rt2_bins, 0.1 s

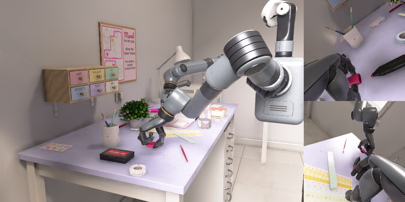R 516 84 87, -1 2 -100, -24 97 2, 38, tips 17 19 124, 26 74 125, 6 74 125, -13 40 66. L 464 355 28, 1 -1 -100, -93 -38 0, 9, tips 17 -28 107, 25 -62 109, 6 -45 64, -13 -42 57. Base. Camera -32 1160 376, 51 -84 -17, -86 -52 -2

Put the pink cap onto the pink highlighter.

0 128 128 128 128 128 128 153 128 128 128 128 128 128 128 128 128 128 128 128 129 127 127 128 128 133 255 128 128 128 128 128 128 128 128 128 128 128 128 128 128 128
